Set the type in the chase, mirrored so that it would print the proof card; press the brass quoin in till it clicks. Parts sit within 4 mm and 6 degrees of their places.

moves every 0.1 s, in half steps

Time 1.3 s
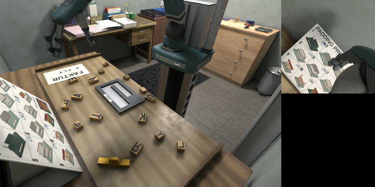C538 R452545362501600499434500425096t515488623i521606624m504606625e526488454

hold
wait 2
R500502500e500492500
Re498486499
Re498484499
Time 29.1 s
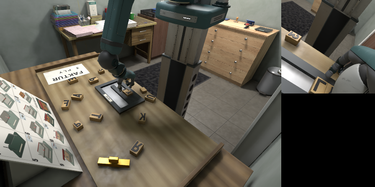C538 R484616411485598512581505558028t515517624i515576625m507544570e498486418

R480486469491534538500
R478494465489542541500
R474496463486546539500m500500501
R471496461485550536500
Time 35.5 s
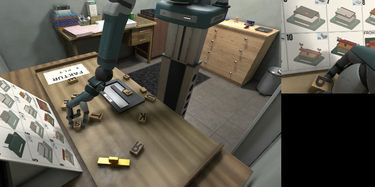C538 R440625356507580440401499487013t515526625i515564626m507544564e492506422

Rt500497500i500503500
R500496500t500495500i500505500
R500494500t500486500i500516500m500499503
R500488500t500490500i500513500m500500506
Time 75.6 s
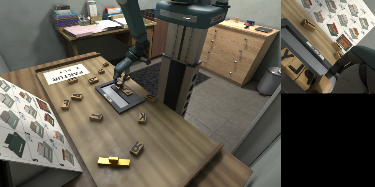C538 R475619425481598492424480438018t515523624i515568625m506545565e483489434

R507504505
R505502503501500498500
R501502503503500495500
R498504499509500487500
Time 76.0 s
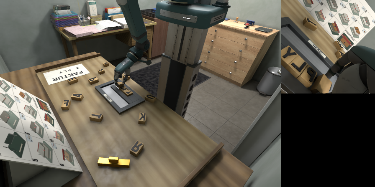C538 R476620425482598493424482437018t515524624i515569625m506545565e483489434

R495506497512500482500
R493506495512500482500
R493506495511500484500
R500502493507500490500
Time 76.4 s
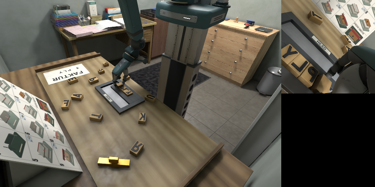C538 R475621425495600502423497437018t515524624i515569625m506545565e484482435

R505500489501500496500
R508500488
R507502490498500499500
R503504495
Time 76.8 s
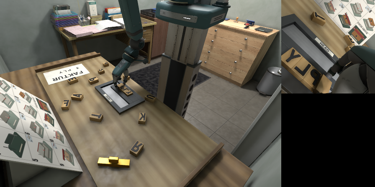C538 R476621422497600502423499437018t515523624i515568625m506545565e485482433

hold
R501506498
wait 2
R501504498t501503500i501497500
R501502498t501500500i500500501
Rt500498500i500502500
R501500498t500496500i500505500
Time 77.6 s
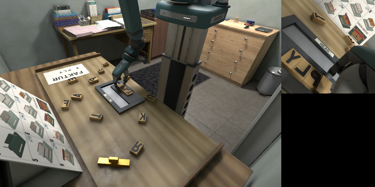C538 R477621422497600502423499437020t514522624i515568626m506544565e485482433

R501498498t500496500i500505500
R502490501i500504500
R502476508499500504500i500504500m500499504
R505464521499498509500m500500506
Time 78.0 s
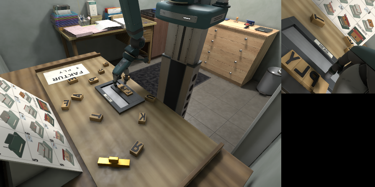C538 R477618423496600501423498436026t514518624i515574626m506544565e486479434

R513472552503494517500t501500500m500500506
R518484583509492526500m500500506
R524496596517490521500
R525504595524492511500
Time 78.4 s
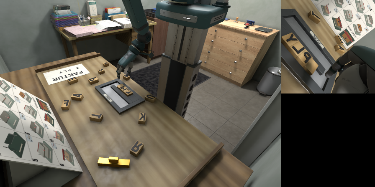C538 R480614438482598507427492432027t515518624i515576626m506544573e480482440

R518508573522494503500
R510508548516496499500
R503504524509498497500
hold
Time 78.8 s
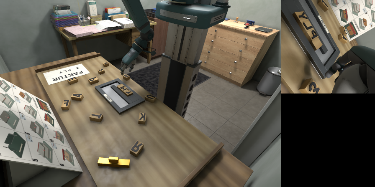C538 R483615449481596518430500429027t515518624i515576626m506544574e476484446

hold
hold
R499520502t500505500i500494500
R498538503
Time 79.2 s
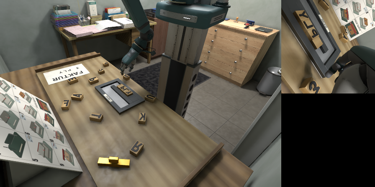C538 R483617450481596519430500429026t515519624i515575626m506544574e476485446

R499542502i500494500
R500536500t500503500i500494500
R502522501499500502500t500503500i500494500
Rt500503500i500494499
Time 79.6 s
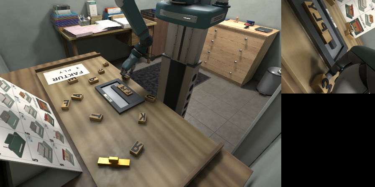C538 R483624450481596519430500429017t515524624i515567626m506544574e475493446

R500500500500500500500t500503500i500494499
R500500500t500504500i500494500
Rt500499500i500501500
Rt500504499i500497499m500500499
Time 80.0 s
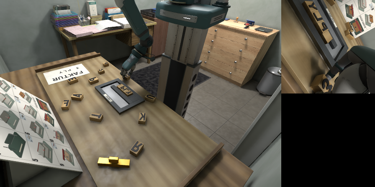C538 R483624450481596519430500429014t515525624i515564626m506544574e475494446

Rt500506499i501495498m500500497
hold
Rt501506499i501494499m500500497
R500500500502498501500t501506499m500500497
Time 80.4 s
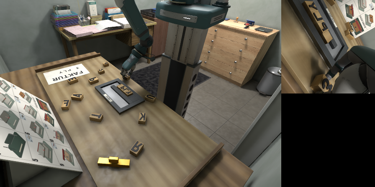C538 R483624450481596519430500429013t515526624i515563625m506544571e475494446

R500500500505490506500m500500497
R503502499509482511500m500500497
R504502498513474516500
R506502499515470520500m500500497
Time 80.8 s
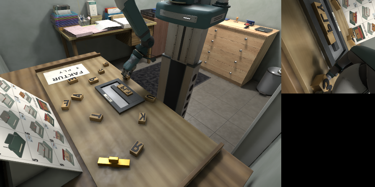C538 R483624450471593522439500421013t515526624i515563625m506544567e475496445

R506504499516468526500
R507504500515470527500
R504502501513476523500
R503502499509482518500
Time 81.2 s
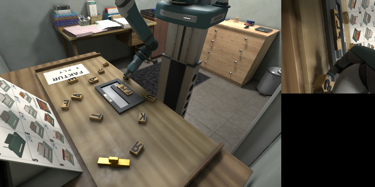C538 R483625450450583523457500409013t515526624i515563625m507544565e476504442

R503502499505490511500
hold
hold
Rt500505499i501495499
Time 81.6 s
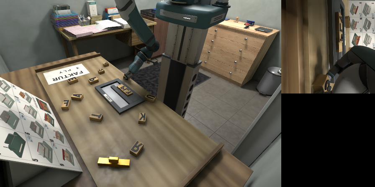C538 R483625450445580523462500408013t515526624i515563625m507544565e476507441

R500498500t500502500i500498500
Rt500499500i500501500
R500496500t500497500i500503500
R500494500t500495500i500505500
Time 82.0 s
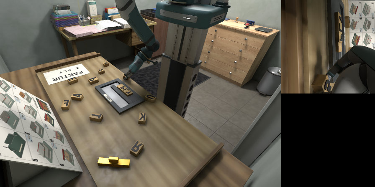C538 R483624450445580523462500408015t515525624i515565626m507544565e476506441

R500488500t500486500i500517500m500500502
R499472502498502499500t500490500i500514500
R499456502495508497500t500494500m500499507
R498450506482522490500i500502500m500500506
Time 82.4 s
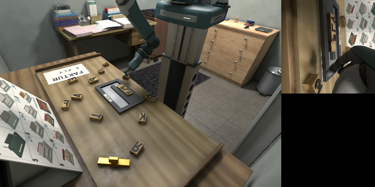C538 R483618450447581523459499409033t515514625i515580626m507544568e476500442

R498454511470536484500m500500506
R498466513462546481500
R499480516459550479500
R499490516456552479500
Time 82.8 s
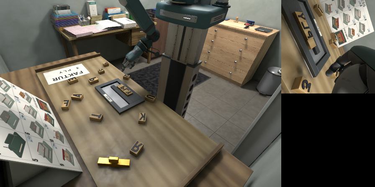C538 R484611452465593514432484429032t515514625i515579626m506544574e474492447

R499494516455554481500
R499496519456552482500
R501498520456552482500
R502500518455552484500
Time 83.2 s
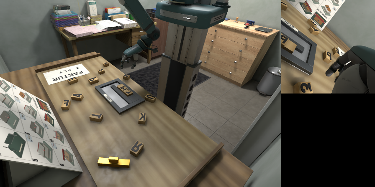C538 R484610455478597495410478462032t515514625i515579626m506544574e471493454

R502504518454552486500
R504508519454552486500
R504510519456550487500
R505512518455550488500
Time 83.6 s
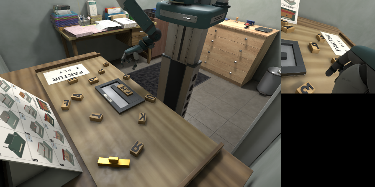C538 R485612458482593467402485512032t515514625i515579626m506544574e469500461

R505514518456548489500
R504512515465538491500
R503508509476526493500
R501504506488512497500
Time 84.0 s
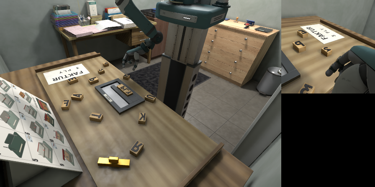C538 R486614460476583449409499541032t515514625i515579626m506544574e468506465

hold
R500500500500500500500
hold
R499502497t500505500i500495500
R495508487499496502500
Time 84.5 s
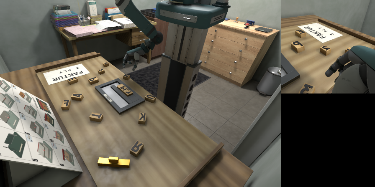C538 R486614460476582448409500542029t515516625i515577626m506544574e468507465

R489518473499492502500t500505500i500494500
R488526468499490502500t500504500i500493500
R488528468499490502500t500504500i500493500
R491528474500492500500t500504500i500493500
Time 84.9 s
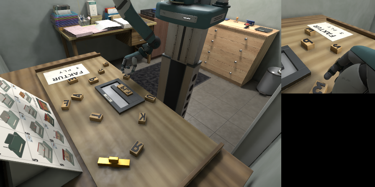C538 R483620453479581445407499536021t515521625i515569626m507544574e469509459

R494526484500494500500t500505500i500492500
R497516491t500505500i500492500
Rt500503499i500494498
Rt500507498i501492497m500500498
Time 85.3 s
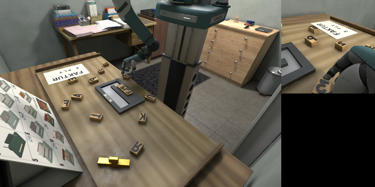C538 R483623451480581445406499534019t515521625i515566626m507544574e470511457

Rt500508498i501492497m500500497
Ri501493498
Rm500500497
hold
R500500500501498498500m500500497
R498498499509492497500
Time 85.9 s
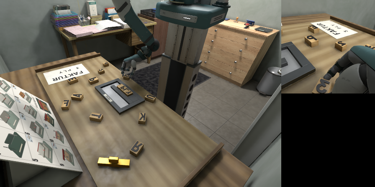C538 R483623451480581445406500533019t515522624i515566626m507544569e470511457

R498498496521484495500m500500497
R496498495529474493500
R496498495534468492500m500500497
R496498495533466494500
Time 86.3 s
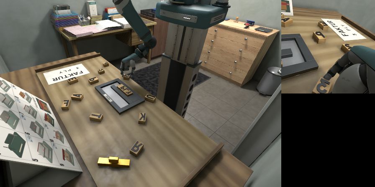C538 R482623451493591460401499516018t515522624i515566626m507544566e470501455

R497498493532464495500
R499498494532460500500
R499498494530460502500
R499500494529460503500
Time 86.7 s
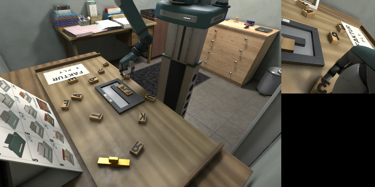C538 R482623451502598482401499488018t515522624i515566626m507544565e472493453

R499500494528458505500
R502500494528456509500
R502500494526456511500
R503502495525458513500
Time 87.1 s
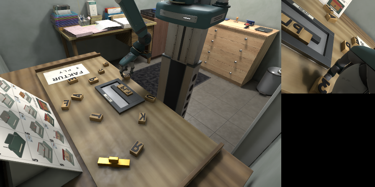C538 R482623451498600503410500457018t515522624i515566626m507544565e473490450

R503502495524458514500
R505502496525458517500
R505500496524458519500
R505484496518466517500
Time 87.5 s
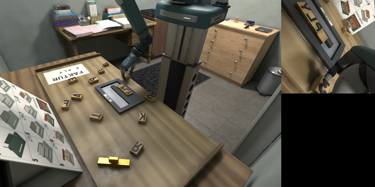C538 R483623450482597518428500430018t515522624i515566626m507544565e475491447

R502466494510478514500
R488456475495492511500
R471454454480506508500
R459470433471514504500
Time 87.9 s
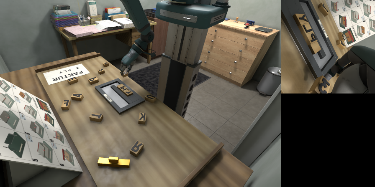C538 R480614445472595514434492426018t515522624i515566626m507544565e478485444

R454492422467516499500
R462504435473514496500
R475504456483510493500
R489502478
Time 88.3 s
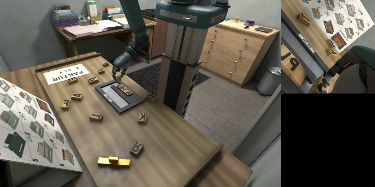C538 R472613431476597499426481435018t515522624i515566626m507544565e481483439

hold
R501500498499500502500
hold
hold
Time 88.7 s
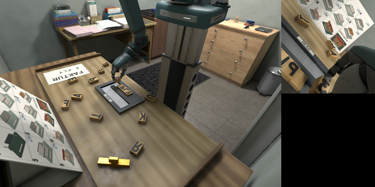C538 R471614430476597498426480436018t515522624i515566626m507544565e481483439

R498512499
R498522496
R498522496
R500518500
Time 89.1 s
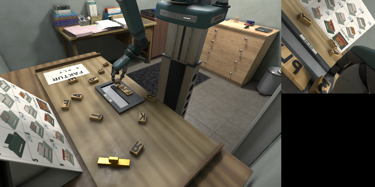C538 R471617429476597497426480436018t515522624i515566626m507544565e480487438

R503510502
R507504505
R505502503501500498500
R499502502503500495500
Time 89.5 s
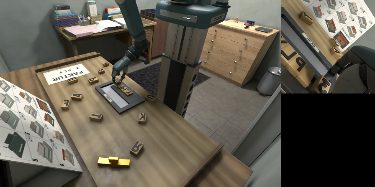C538 R472618430476597498426480436018t515522624i515566626m507544565e480488438

R496504499509500487500
R493506495512500482500
R492508494514500480500
R495508494511500484500
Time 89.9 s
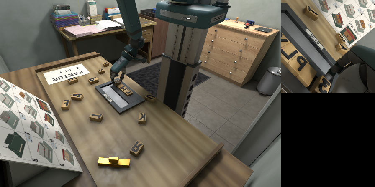C538 R471620429488599505425494435018t515522624i515567626m507544565e481483439

R500504493505500489500
R504500491
R507500490498500499500
R506502492498500499500
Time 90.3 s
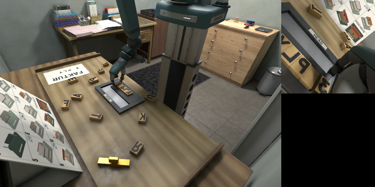C538 R472621428493599507425499434018t515522624i515567626m507544565e482481438

R503504495
R501504498
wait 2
Rt500504499i501496499
R500502500t501500500i501500500
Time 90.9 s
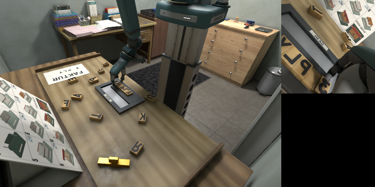C538 R472621427493600507424499434019t515522624i515567625m507544565e482481437

R500500500t500498500i500502500
Rt500496500i500505500
R501496498t500490500i500513500m500500502
R501488498t500480499i500523499m500500506
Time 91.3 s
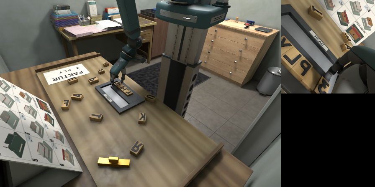C538 R472620427493600507425499434030t515515624i515575626m507544566e483481437

R502472494498500503500t500487500i500517500
R504458483492498509500t500494500i500508500m499500506
R512462455481492521500m499500504
R516472424470488530500t500502500
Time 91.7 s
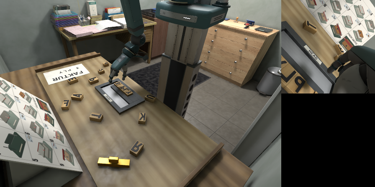C538 R473613422485599499427489433046t515505624i515588626m506543572e485477435

R521482398461484532500m500500502
R524486383456482528500
R530490375459480521500
R532494372465480512500
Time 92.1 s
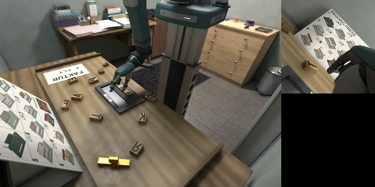C538 R477609394468588466443453433044t515506624i515588626m506543574e494488421

R532498369474482502500
R534502368484482491500
R537502368497484483500
R538504366509484477500
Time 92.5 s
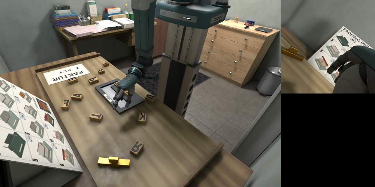C538 R485610366480587456447452430044t515506624i515588626m506543574e506490412

R540508367522486471500
R542510369531488468500
R539512383539492468500
R533512402541494472500
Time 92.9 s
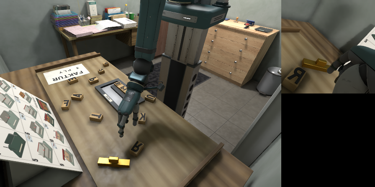C538 R493613340503597477446483418044t515506624i515588626m506543574e516485407

R527510429535496478500
R519506455525498485500
R510502478
hold
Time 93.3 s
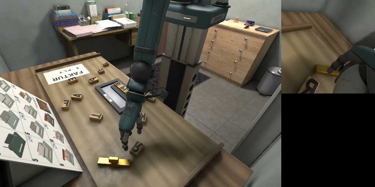C538 R497614332512599492446500416044t515506624i515588626m506543574e520487405

hold
hold
hold
hold
R509518497501498498500t500505500i500496500
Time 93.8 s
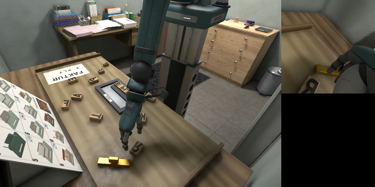C538 R497614332512599492446500416044t515506624i515588626m506543574e520487405

R519534494
R516540494500498500500t500505500i500496500
R511536495500498500500t500504500i500496500
R505522496t500504500i500496500
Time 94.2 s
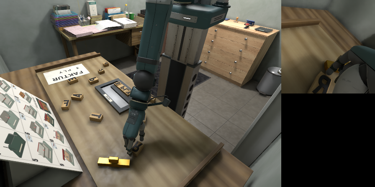C538 R501622331513599493447501415036t515512624i515582626m506543574e521494403

Ri500495500
Rt500504500i500495500
Ri500495500
Rt500504500i500495500
Rt501501500i500497500
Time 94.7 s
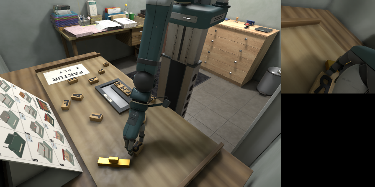C538 R501623330513599493447501415031t514515624i515577626m506543574e521495403

Rt501506500i501494499m500500497
hold
Rt500508499i500493499m500500497
R499496502i500493499m500500497
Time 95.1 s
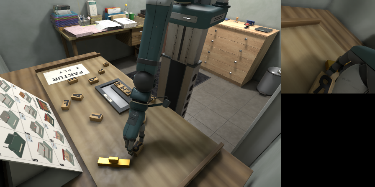C538 R501623330513599493447501415030t515515625i515576625m506543571e521495403

R499476504497500501500m500500497
R498454511491500503500m500500497
R491448530474502509500
R483456556457506517500m500500497
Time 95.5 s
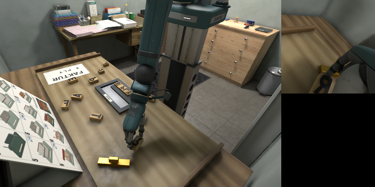C538 R500616332511599487447495415029t515516624i515576625m506544568e521487405

R476472581446510521500
R471484602445512523500
R467494618460516519500m500501498
R462500629478518511500
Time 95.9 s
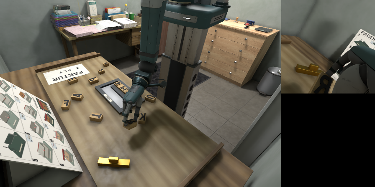C538 R493610352492587451444455430030t515516624i515576625m506544566e514490407

R460504633498522499500
R459508630518522488500
R462510615534522479500
R468512597540518474500
